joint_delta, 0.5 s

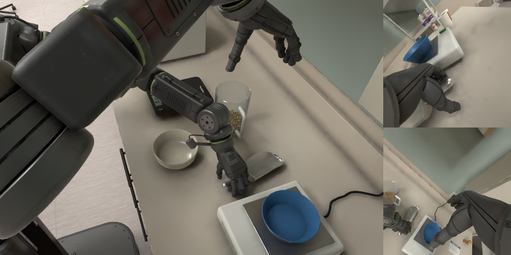R joints 152 39 -127 94 -71 69 -135, 533 -200 454, 0 0 -100, 100 0 0, 81, tips 13 -10 103, 18 89 104, 3 90 105, -11 90 102, -24 88 86. L joints 65 -2 -83 56 82 -47 -26, 536 -160 14, -3 -4 -100, -25 97 -3, 57, tips 13 -5 105, 18 -74 106, 3 -75 105, -10 -75 102, -23 -76 91. Torso joints 819. Camera 287 -555 737, 23 64 -73, 94 -34 -1

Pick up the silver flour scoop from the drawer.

R499499500498500500499500 L503498493495509505497500t500501500i500500500m500500500r500500500l500499500
